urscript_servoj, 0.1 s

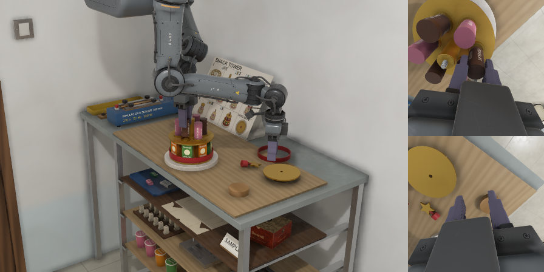R joints -7 -6 24 93 25 -84 -3, 333 -398 156, 0 0 -100, -73 -68 0, 42. L joints 62 -6 -124 94 -61 -30 131, 207 -43 185, 0 0 -100, -86 -52 0, 29. Torso joints 786. Base. Camera -849 -1689 935, 53 76 -38, 82 -57 1
servoj([-0.1193, -0.1008, 0.4193, 1.6300, 0.4448, -1.4719, -0.0464]) # right
rq_move(142) # right
servoj([1.0833, -0.1007, -2.1607, 1.6342, -1.0649, -0.5213, 2.2924]) # left
rq_move(176) # left
set_torso([0.786])
set_base([0.000, 0.000, 0.0000])

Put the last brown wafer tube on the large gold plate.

servoj([1.0630, -0.1013, -2.1749, 1.5993, -1.0342, -0.5252, 2.2587]) # left
rq_move(182) # left
